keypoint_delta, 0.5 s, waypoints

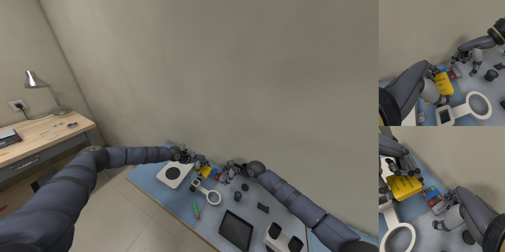R 197 625 432, -37 93 -7, 5 9 99, 42, tips 15 10 124, 15 89 125, 6 43 75, -10 40 66, -21 39 60. L 89 595 448, 46 83 -31, -58 2 -81, 42, tips 15 -9 125, 15 -88 128, 6 -45 63, -10 -43 56, -22 -42 51. Camera 676, 0 55 84, 100 0 0

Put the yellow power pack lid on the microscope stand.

R485486504526511508514504499t500500500i500496501m500500500r500500500l500500500 L393504506500501509486502484t502486499i501513500m500500500r500500500l500500500
